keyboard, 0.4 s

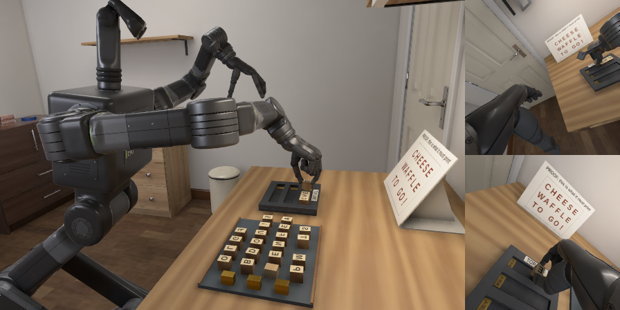R 196 341 873, 0 100 0, 95 0 -31, 8, tips 18 32 124, 15 65 125, 6 45 63, -10 43 56, -22 42 51. L 42 123 1175, 0 100 0, -99 0 14, 96, tips 15 12 123, 21 -106 124, 4 -106 125, -13 -107 122, -28 -104 102. Base. Camera 406, -1 28 96, 100 5 0

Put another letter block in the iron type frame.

R> a1 f16 q2 x8 thumb -1 -3 2 index 0 2 1
